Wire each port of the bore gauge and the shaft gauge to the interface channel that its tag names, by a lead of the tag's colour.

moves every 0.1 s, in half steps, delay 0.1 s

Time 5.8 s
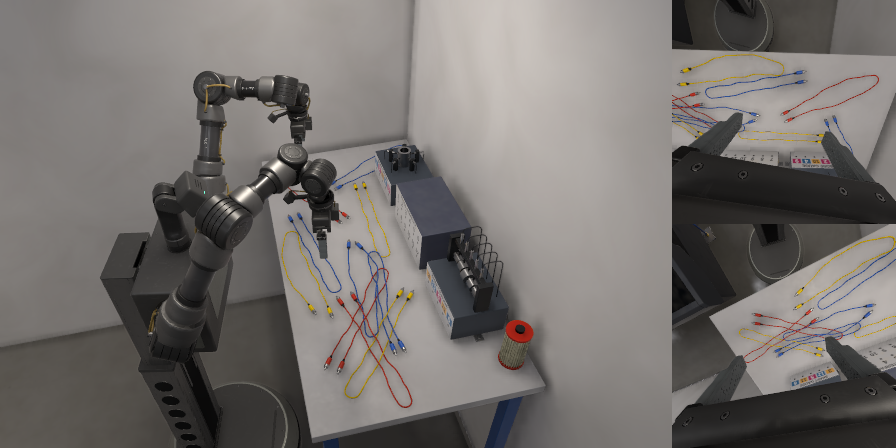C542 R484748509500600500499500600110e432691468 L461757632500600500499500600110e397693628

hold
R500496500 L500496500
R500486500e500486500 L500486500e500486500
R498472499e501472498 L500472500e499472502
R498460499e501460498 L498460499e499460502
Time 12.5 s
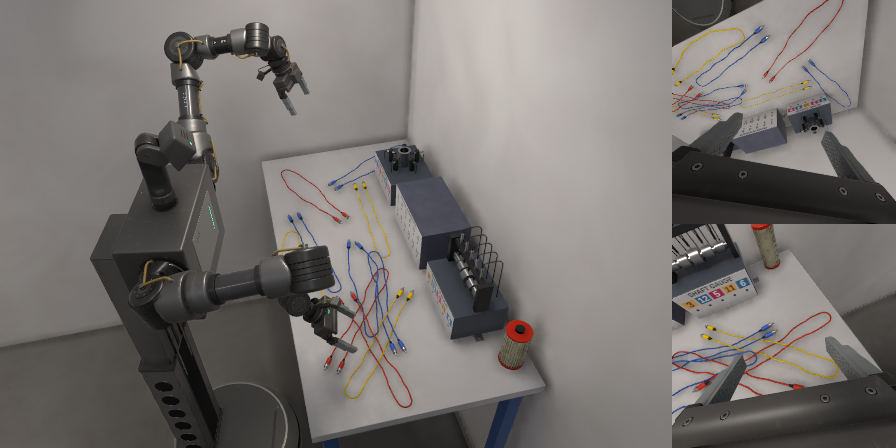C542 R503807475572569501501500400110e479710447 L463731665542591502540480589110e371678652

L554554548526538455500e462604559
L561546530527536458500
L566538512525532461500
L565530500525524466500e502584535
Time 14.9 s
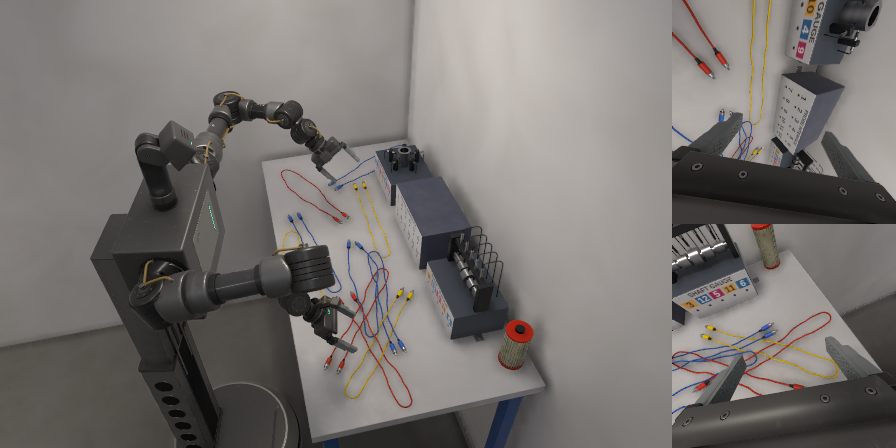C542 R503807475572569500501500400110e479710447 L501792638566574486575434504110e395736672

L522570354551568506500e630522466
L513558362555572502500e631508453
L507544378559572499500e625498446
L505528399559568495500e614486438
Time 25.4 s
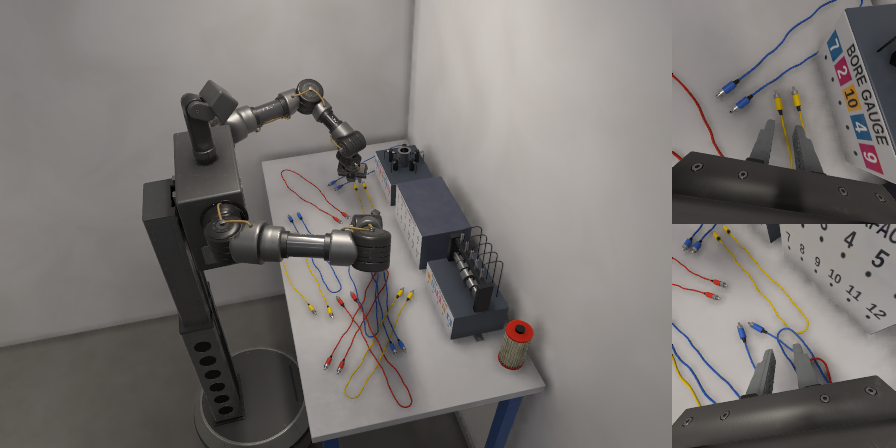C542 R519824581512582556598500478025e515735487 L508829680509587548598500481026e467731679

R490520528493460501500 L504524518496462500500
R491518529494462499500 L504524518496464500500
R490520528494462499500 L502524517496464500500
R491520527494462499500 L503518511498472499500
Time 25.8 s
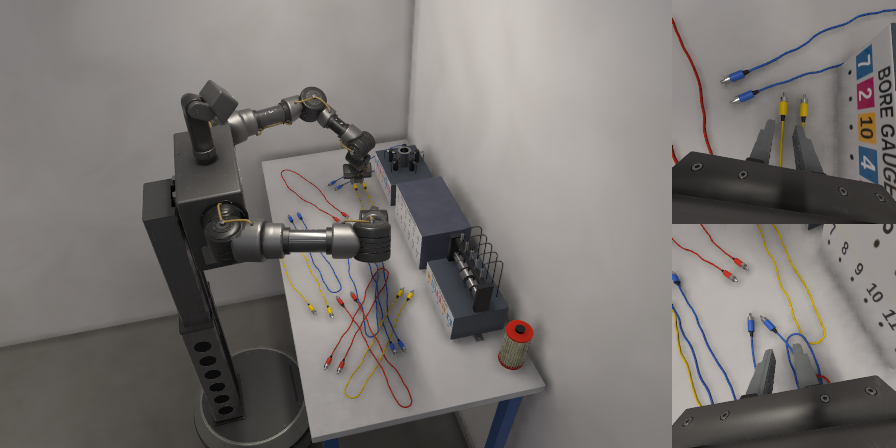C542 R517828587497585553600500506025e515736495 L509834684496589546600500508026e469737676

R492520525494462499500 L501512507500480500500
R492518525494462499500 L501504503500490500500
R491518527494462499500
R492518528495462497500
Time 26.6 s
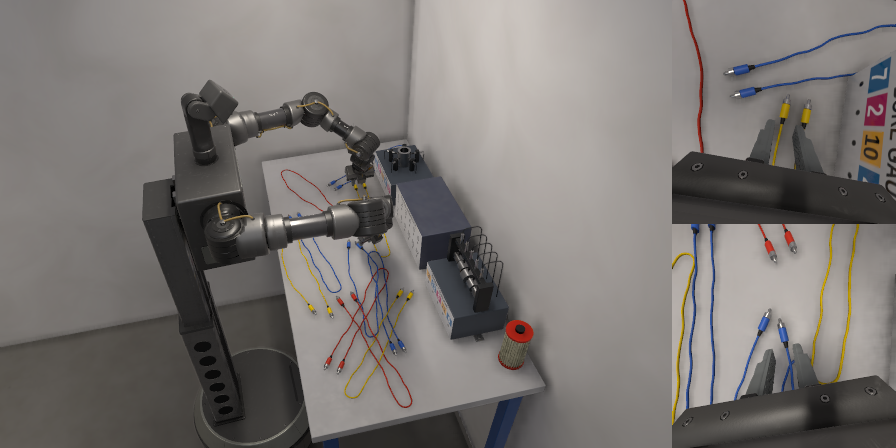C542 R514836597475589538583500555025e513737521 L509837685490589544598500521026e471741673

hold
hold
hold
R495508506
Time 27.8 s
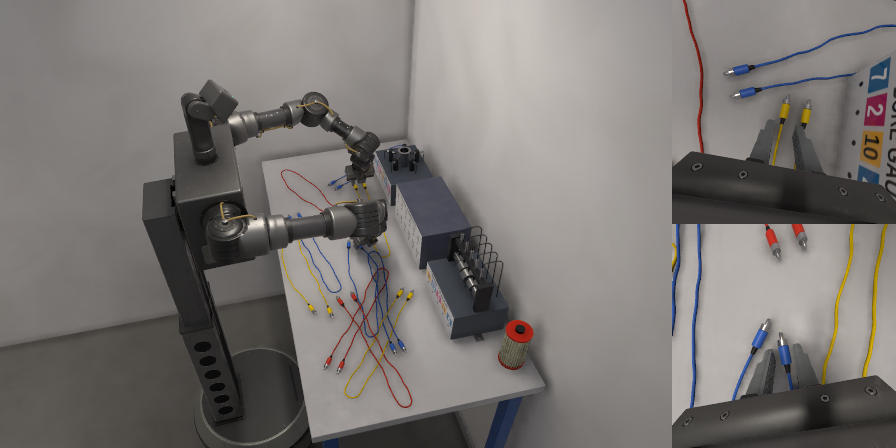C542 R509847603474589537582500557025e510748528 L510836685490589544598500521026e471741673

R500502500
hold
R499500502500500500475
hold
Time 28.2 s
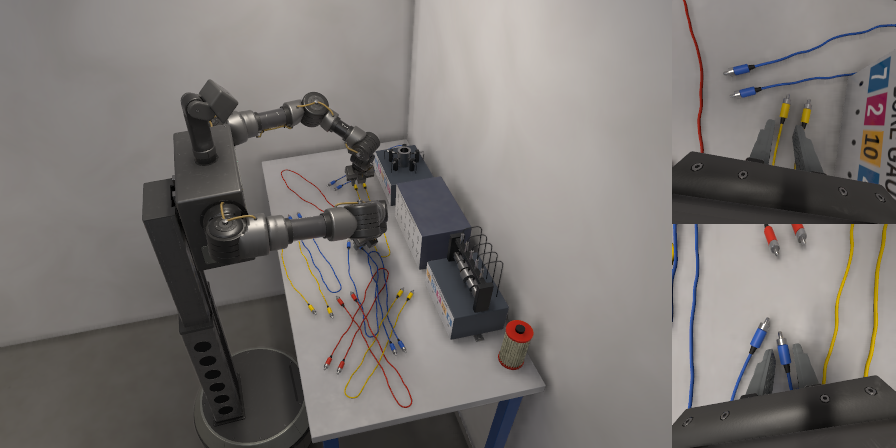C542 R509848604474589537582500557025e510748529 L509836685490589544598500521026e471741673

hold
hold
hold
hold
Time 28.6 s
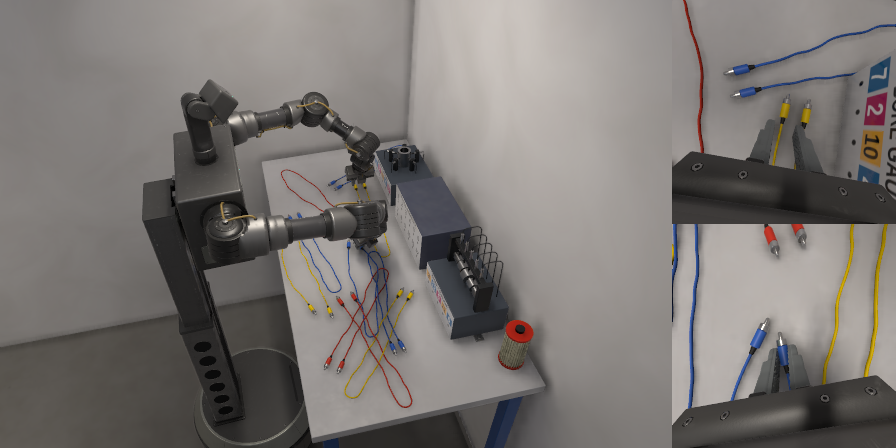C542 R509848604474589537582500557013e510748529 L510836685490589544598500521026e471741673

R501494498
R501484498
R504464497500506500500
R508440493500516500500
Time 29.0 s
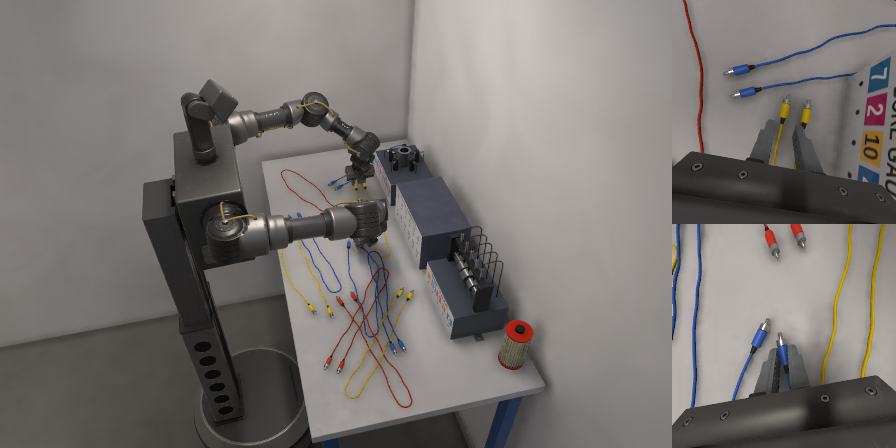C542 R509846603474589537583500556013e510747528 L510836685490589544598500521026e471741673

R516424490500524500500
R521416486500532500500
R524424483500538500500
R524440483500538500500
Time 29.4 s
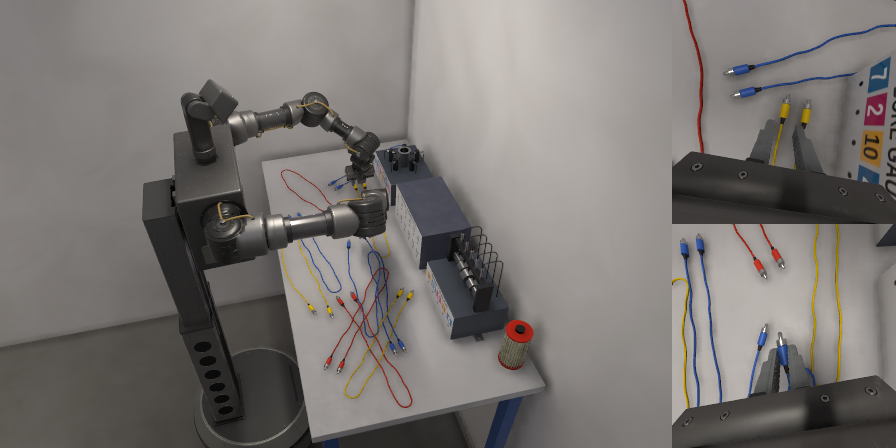C542 R514828601484589543593500536013e514735517 L509836685490589544598500521026e471741673

R524458485500538500500
R525468486500538500500
R526480484500538500500
R526490484500538500500
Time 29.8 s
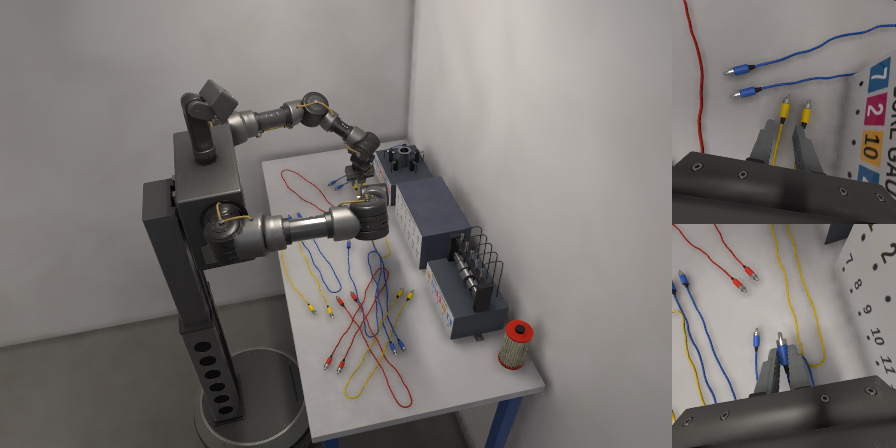C542 R518821598495589545599500512013e515732512 L509836685490589544598500521026e471741673

R525498482500538500500
R524500481500538500500
R525500482500538500500
R525500482500538500500
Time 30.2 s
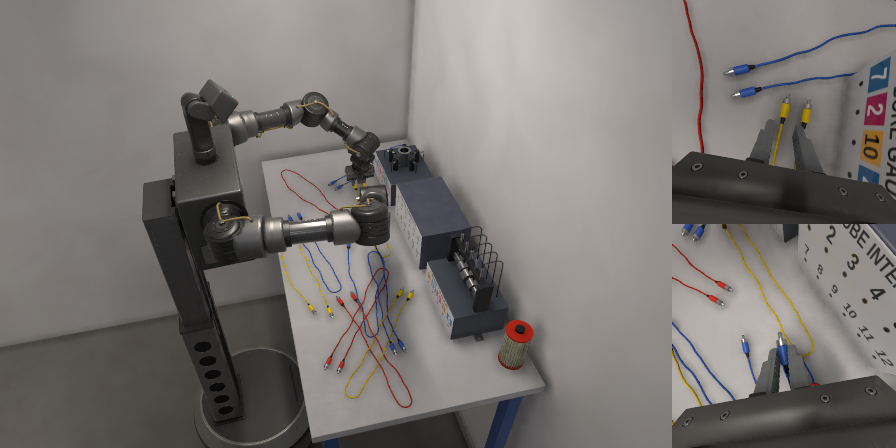C542 R524821594507589545599500484013e515732507 L509836685490589544598500521026e471741673

R524500483500538500500
R523502483500538500500
R525506482500540500500e500498504
R525510479498540499500e500500509
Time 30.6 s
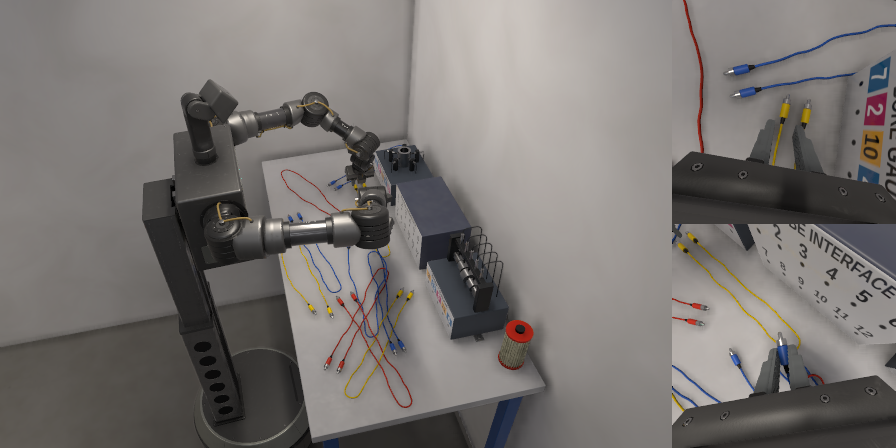C542 R530821590521589541589500454013e515733506 L509836685490589544598500521026e471741673

R524512481498538499500
R524516481500538500500
R524522481500538500500
R525526479500538500500
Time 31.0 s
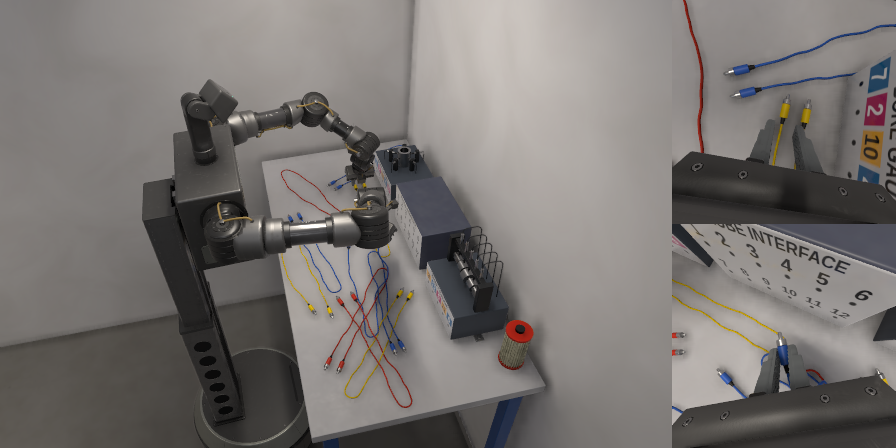C542 R535825586531589533573500431013e515735507 L509836685490589544598500521026e471741673

R525528479500538500500
R523532478500538500500
R522532480498538499500
R522532480500538500500
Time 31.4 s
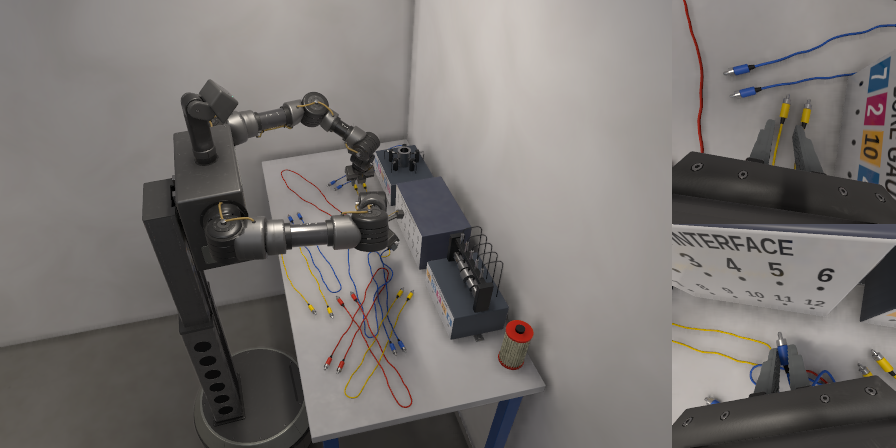C542 R540831582539589523551500414013e515741511 L510836685490589544598500521026e471741673

R522532480500538500500
R522532480500538500500
R518526482498532499500
R512518486498524499500
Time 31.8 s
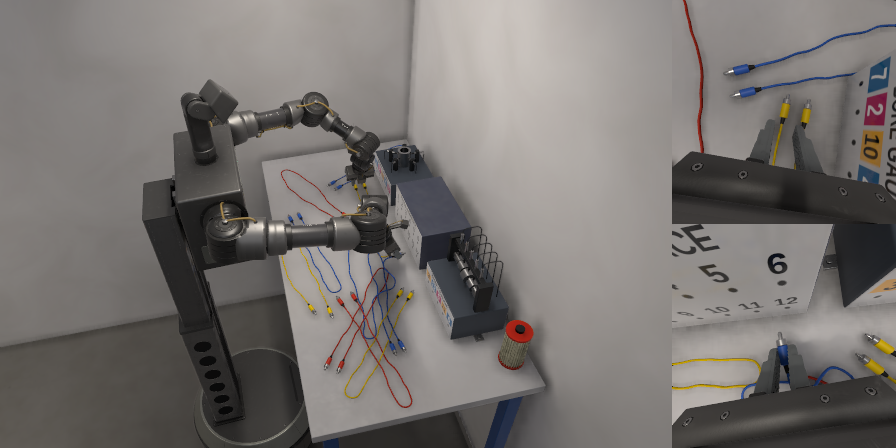C542 R545838578543589512527500404013e513747515 L510836685490589544598500521026e471741673

R506510492500514500500
hold
hold
hold
hold
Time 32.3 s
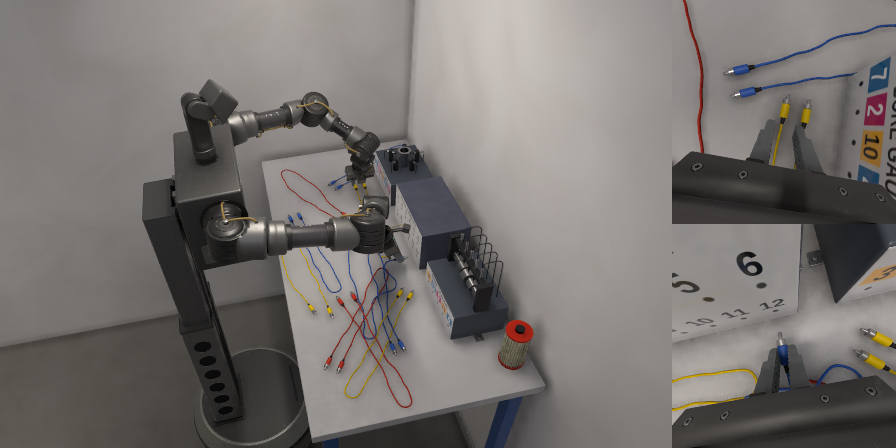C542 R545839577544589509521500402013e513748516 L509836685490589544598500521026e471741673

R525500504500500496500
R545498508501500494500
R541498508
R527500505
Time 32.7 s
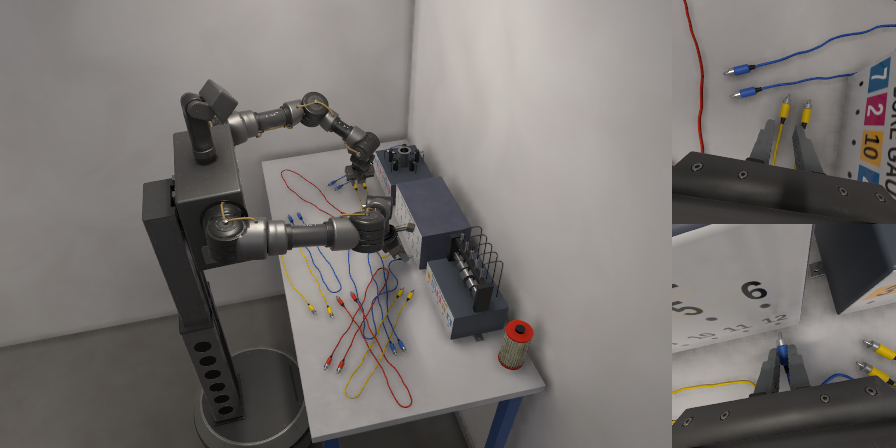C542 R552839578546588510520500402013e513748517 L509836685490589544598500521026e471741673

R522500505
R522500505501498498500
R521498504
hold
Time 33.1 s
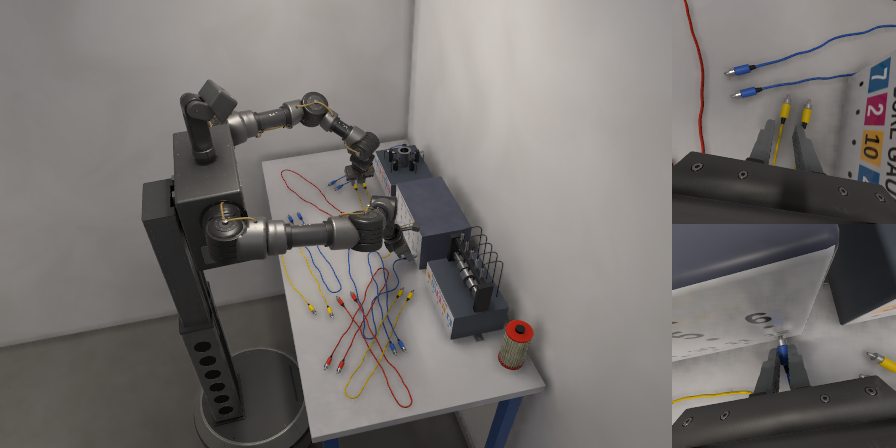C542 R554839578545589510522500402013e512749518 L509836685491589545598500521026e471741673

hold
hold
R529500506 L504502502
R539500507
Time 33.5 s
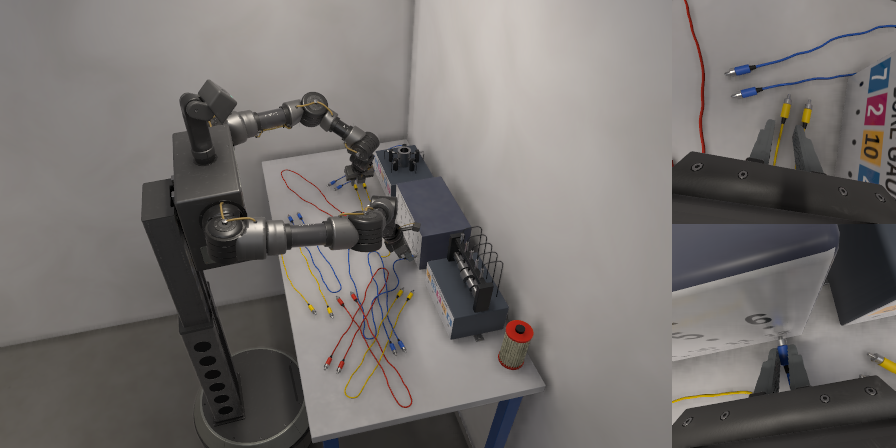C542 R555839579545589510522500402013e512749519 L509836685491589545598500521026e471741673

R537502508501502494500
R539502507
hold
R535502507
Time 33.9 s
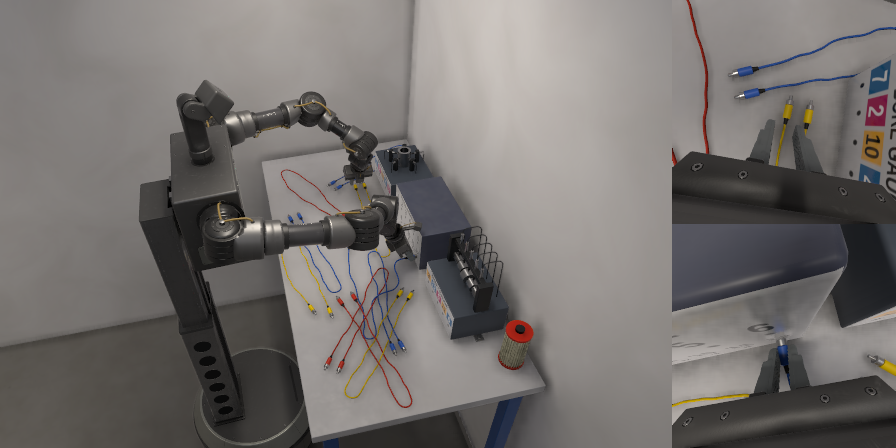C542 R556839579544589509521500402013e512749520 L508835685491589545598500521026e471741673

R517502502503500495500e503490495
R500500500502500496500e504490488
R496500498e503496490
hold
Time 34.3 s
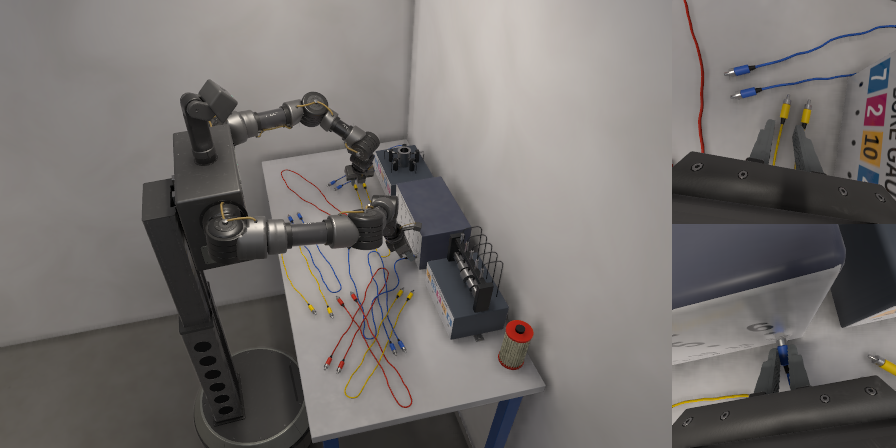C542 R556839579546589509521500402013e513748519 L510837685490589544598500521026e471741673

hold
hold
R496500498500500500513 L498508508
R496498498 L497518519500502500500
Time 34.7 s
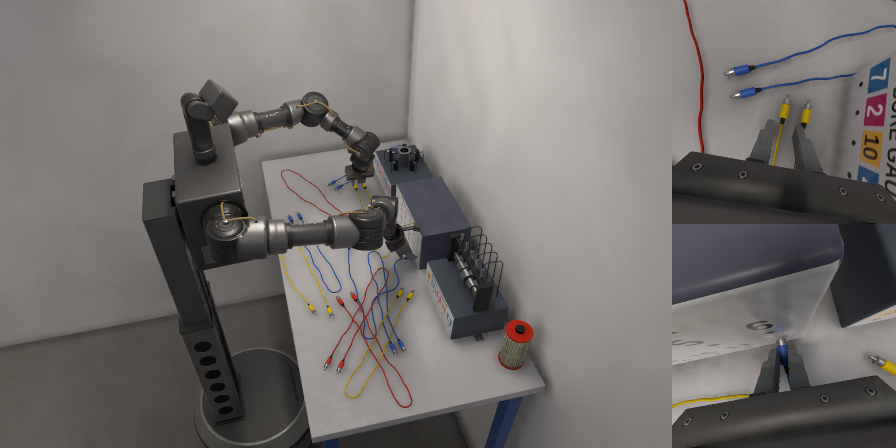C542 R556839579546588510521500402013e513748519 L510837686490589544598500521026e470741673

R493490496 L493530530
R488476496 L490536536500504500500
R479466493500502500500 L491538531
R473462486500506500500 L493534517
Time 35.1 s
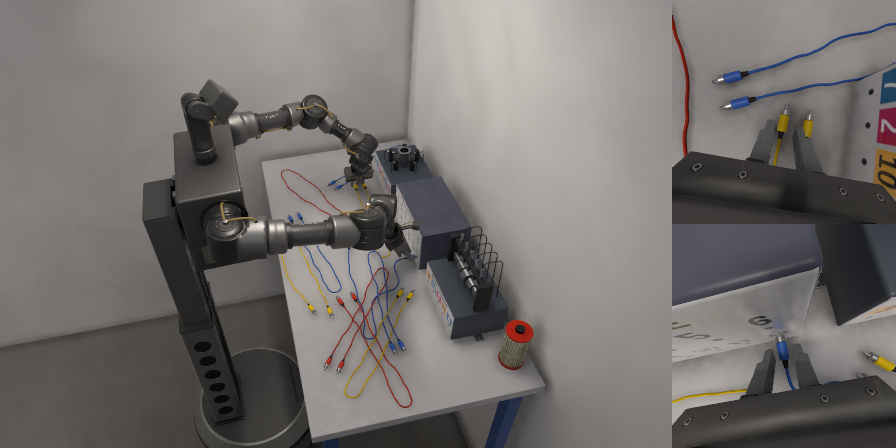C542 R553835578546588509520500402026e513745517 L508844692491589545598501519026e469746675

R474472468500514500500 L499524506
R477484450500524500500 L500514500501500498474
R481496438499532502500 L501504498
R483502433499536502500 L499500497500500500500
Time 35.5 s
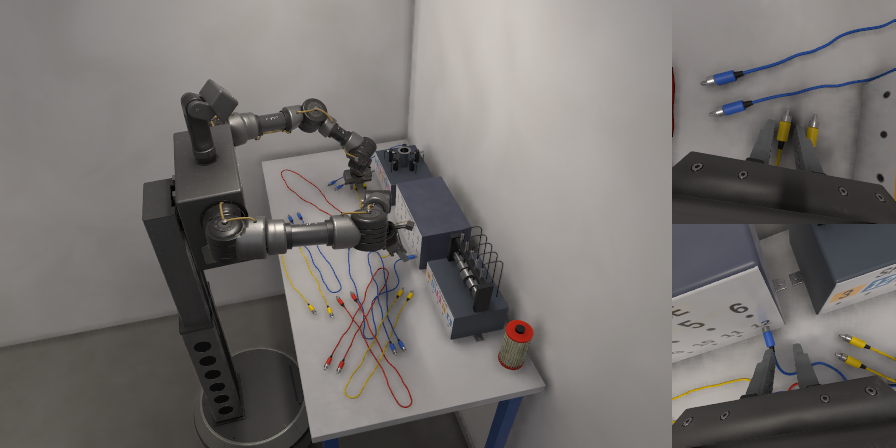C542 R548831568547588502505500400026e514743512 L508848693491589545598500519018e468749675

R483504433499538502500e503498481 L501490498
R484504431500538500500e503478490 L502474496500502500500
R487502430500538500500e503466495 L507450481500510500500
R483504428499538502500e501466498 L511428465500518500500
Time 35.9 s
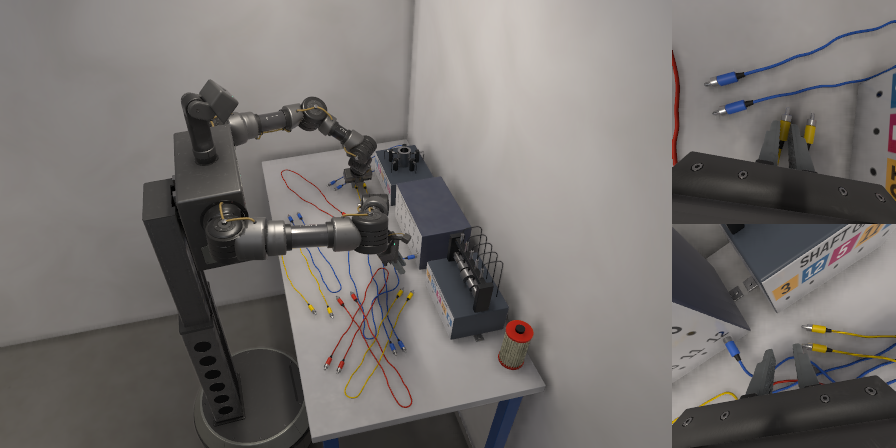C542 R545832554545589490478500402026e515740509 L508843691493589545599500516013e468745676

R483502428499538502500 L518416448500524500500
R483502428500538500500e501474494 L522416437500530500500e509430491
R483506428500538500500e501472494 L526428428500534500500e518428471
R484502431500538500500e500484487 L528446424499536502500e519440463
